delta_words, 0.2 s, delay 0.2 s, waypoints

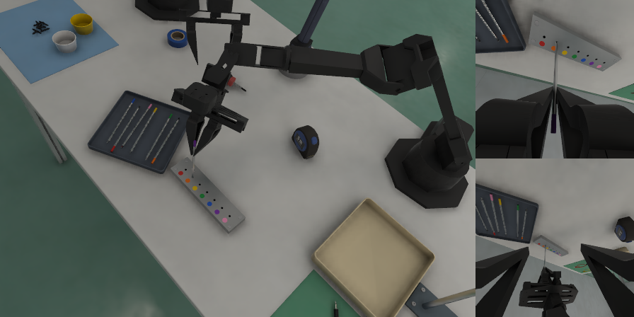R 18 544 603, 5 82 -58, 100 1 10, 66. L -8 589 385, -28 77 -58, 90 0 -43, 4. Camera 713, 11 84 53, 99 -14 0

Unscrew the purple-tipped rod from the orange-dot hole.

R down 1 tipaway 0 L left 2 up 22 away 1 cw 19 open 9
